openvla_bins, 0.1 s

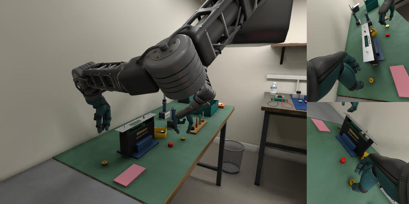R 152 149 947, 1 97 24, -99 -3 14, 34, tips 15 22 124, 24 71 125, 7 71 125, -10 40 66. L -198 102 715, -4 100 5, -11 5 -99, 33, tips 14 -23 124, 23 -71 125, 6 -71 125, -10 -40 66. Base. Camera 432, -1 -97 -24

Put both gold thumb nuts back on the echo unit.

128 128 128 128 128 128 89 128 128 128 128 128 128 128 128 128 128 128 128 127 146 131 136 115 123 88 128 128 128 128 128 128 128 128 128 128 128 128 128 128 128
